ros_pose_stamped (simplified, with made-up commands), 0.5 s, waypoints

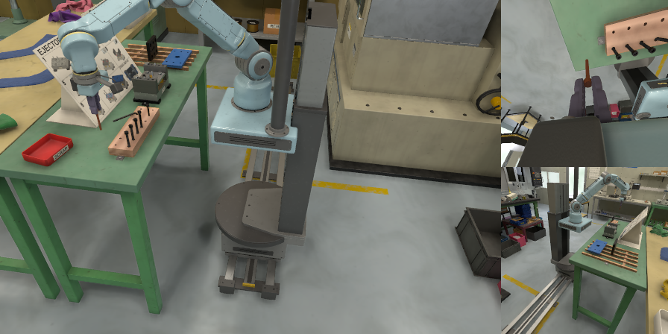R 454 466 1037, 0 0 -100, 2 -100 0, 10. Base. Camera -99 1323 1597, 9 -77 -63, -99 -15 4
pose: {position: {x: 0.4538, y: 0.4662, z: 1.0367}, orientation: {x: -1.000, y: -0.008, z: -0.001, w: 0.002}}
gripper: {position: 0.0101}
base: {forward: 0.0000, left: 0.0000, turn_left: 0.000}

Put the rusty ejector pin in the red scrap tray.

pose: {position: {x: 0.5987, y: 0.4554, z: 0.9963}, orientation: {x: -0.955, y: -0.261, z: -0.126, w: 0.058}}
gripper: {position: 0.0003}
base: {forward: 0.0000, left: 0.0003, turn_left: 0.000}
